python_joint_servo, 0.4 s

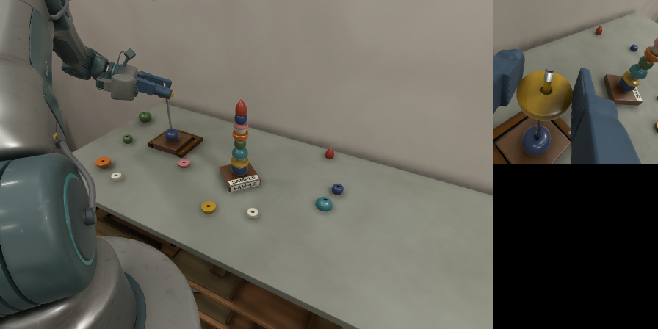R joints -47 65 62 -64 86 -51, 643 331 994, 52 -76 -39, -83 -56 0, 52. Torso joints 232. Base. Camera -17 -240 1352, 73 32 -60, 42 -90 4
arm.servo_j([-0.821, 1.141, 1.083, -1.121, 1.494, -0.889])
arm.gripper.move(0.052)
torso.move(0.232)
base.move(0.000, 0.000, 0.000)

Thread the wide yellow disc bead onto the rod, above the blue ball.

arm.servo_j([-0.821, 1.271, 1.024, -1.128, 1.460, -0.824])
arm.gripper.move(0.042)
